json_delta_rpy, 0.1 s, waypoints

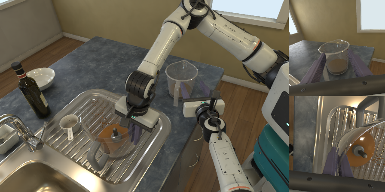R 516 -238 83, 14 -7 -99, 70 -70 15, 8. L 250 -372 151, -17 -97 -17, -98 18 -2, 64. Camera 547 196 689, -13 -72 -68, -97 24 -6

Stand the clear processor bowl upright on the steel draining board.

{"right": {"position": {"x": 0.0, "y": 0.1, "z": -1.9}, "rotation": {"roll": -0.5, "pitch": -0.6, "yaw": -0.3}, "grip": 0.36}, "left": {"position": {"x": 0.7, "y": -0.3, "z": -0.5}, "rotation": {"roll": -0.1, "pitch": 0.2, "yaw": -0.3}}}
